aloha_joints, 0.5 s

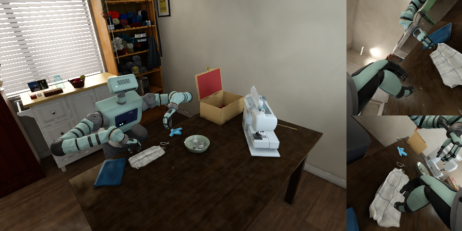R joints 88 80 -57 132 117 -63 9, 443 -112 92, 0 0 -100, 18 98 0, 25, tips 13 20 104, 18 57 105, 3 58 105. L joints 81 76 -31 122 116 -69 11, 526 117 203, 24 -19 -95, -30 92 -25, 25, tips 13 -21 104, 18 -58 105, 4 -58 105. Torso joints 79. Base. Camera 1388 -509 845, -70 54 -47, 65 76 -8
[1.408, 1.318, -0.541, 2.122, 2.028, -1.201, 0.199, 0.31, 0.013, -0.021, 0.104, 0.018, -0.058, 0.105, 0.004, -0.058, 0.105, 1.544, 1.392, -1.000, 2.302, 2.046, -1.103, 0.162, 0.31, 0.013, 0.020, 0.104, 0.018, 0.057, 0.105, 0.003, 0.058, 0.105, 0.079, 0.000, 0.000, 0.000]

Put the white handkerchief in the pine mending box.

[1.409, 1.318, -0.542, 2.123, 2.027, -1.202, 0.200, 0.31, 0.013, -0.021, 0.104, 0.018, -0.058, 0.105, 0.004, -0.058, 0.105, 1.582, 1.263, -1.035, 2.249, 2.005, -1.138, 0.192, 0.51, 0.013, 0.012, 0.104, 0.018, 0.066, 0.105, 0.003, 0.066, 0.105, 0.079, 0.000, 0.000, 0.000]
